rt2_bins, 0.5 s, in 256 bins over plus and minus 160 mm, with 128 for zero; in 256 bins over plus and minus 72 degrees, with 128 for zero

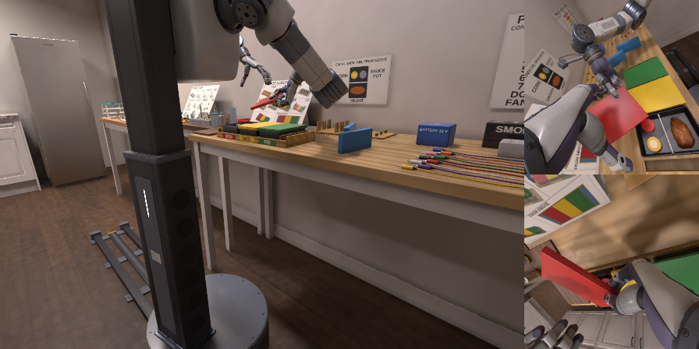R 541 36 1028, -23 94 -23, 22 -18 -96, 0, tips 15 39 124, 24 51 125, 6 52 124, -10 42 56, -22 42 51. L 538 139 1098, -8 -4 -100, -8 100 -3, 96, tips 15 24 116, 21 -118 117, 4 -119 118, -12 -119 114, -28 -114 95. Base. Camera -541 -670 1069, 77 56 -30, 58 -82 -4

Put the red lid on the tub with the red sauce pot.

0 100 164 120 144 147 114 255 128 128 128 128 128 128 128 128 128 128 128 128 128 128 128 128 128 128 128 128 128 0 128 128 128 128 128 128 128 128 128 128 128 128 128 128 128 128 128 128
